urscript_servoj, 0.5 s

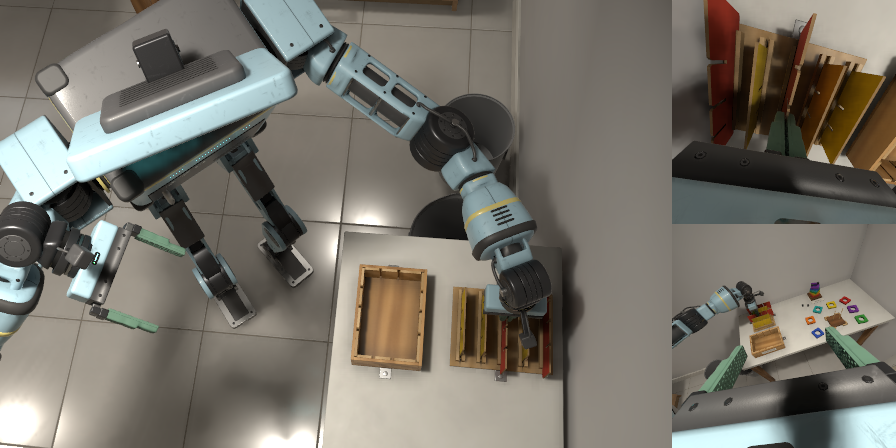R joints 110 57 -24 138 -85 90 42, 374 -190 505, 67 53 -53, 63 -78 2, 110. L joints 95 25 -65 45 -114 88 -26, 662 311 66, 1 -1 -100, -67 -74 0, 2. Torso joints 419. Base. Camera 812 -127 1533, -33 18 -93, 59 80 -5
servoj([1.9277, 0.9948, -0.4153, 2.4061, -1.4814, 1.5766, 0.7252]) # right
rq_move(0) # right
servoj([1.6646, 0.4416, -1.1358, 0.7812, -1.9841, 1.5283, -0.4589]) # left
rq_move(251) # left
set_torso([0.419])
set_base([0.000, 0.000, 0.0000])

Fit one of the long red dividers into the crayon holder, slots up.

servoj([1.7472, 0.5188, -1.1183, 1.0277, -1.9325, 1.7029, -0.3848]) # left
rq_move(255) # left
set_base([0.000, 0.000, -0.0002])
